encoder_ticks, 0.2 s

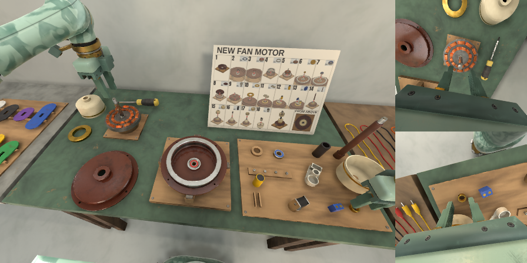R joints -11 65 16 126 -155 122 165, 332 -424 41, 1 0 -100, 1 100 0, 35. L joints 97 46 -79 74 128 -122 -21, 583 344 171, 0 0 -100, 100 -1 0, 36. Torso joints 288. Base. Head 6 50. Camera 163 7 493, 64 6 -77, 10 -100 0
1927,2788,2231,3485,287,3441,3921,35,3156,2575,1146,2885,3507,660,1805,36,288,0,0,2048,2112,2617

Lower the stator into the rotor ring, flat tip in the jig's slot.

1927,2788,2231,3485,287,3441,3921,35,3147,2575,1148,2890,3496,670,1802,36,288,0,0,2048,2113,2618
